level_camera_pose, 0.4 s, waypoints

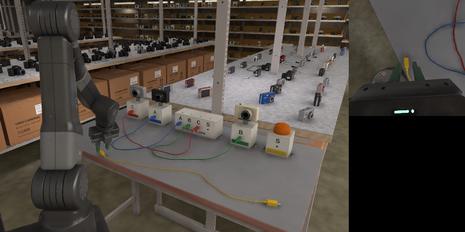R -302 530 1021, -24 91 35, 83 0 57, 30. Base. Camera 570, 0 35 94, 100 0 0
R424633505476591535583500557030 B500500500

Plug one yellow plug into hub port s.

R423638507476591535582500557030
